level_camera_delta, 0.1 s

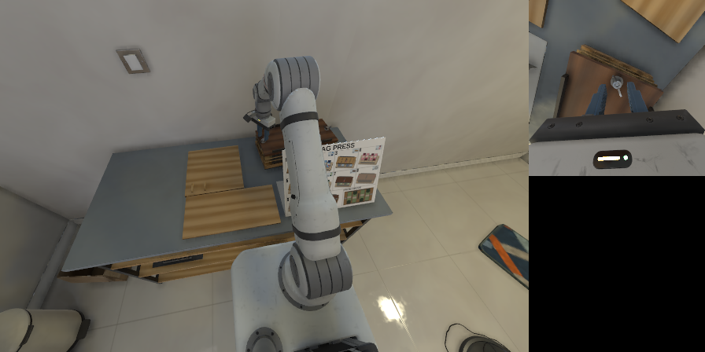R -6 610 703, 0 100 0, -71 0 70, 33. Base. Head -10 53. Camera 755, 0 80 60, 100 0 0

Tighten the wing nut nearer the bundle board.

R500513500500502500474 B500500500
